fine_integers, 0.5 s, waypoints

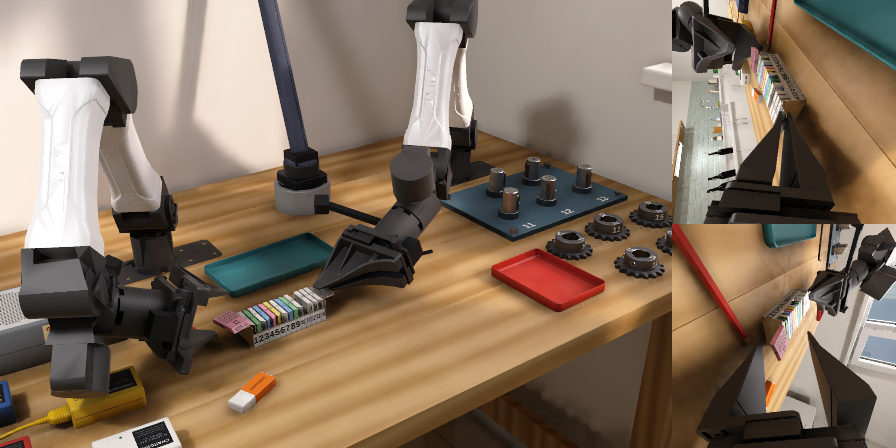R 307 -309 846, 8 90 -42, -13 43 89, 52. L 306 -149 832, 26 -88 -40, -11 39 -92, 6. Camera 1063 -596 1347, -76 48 -44, 54 84 -3
30688,-30903,84639,-1069,25373,16106,5226,30645,-14907,83170,-3453,24836,-16182,605

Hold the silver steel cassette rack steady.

30652,-30762,84678,-1211,25200,16193,5221,30649,-14876,83177,-3485,24938,-16079,354
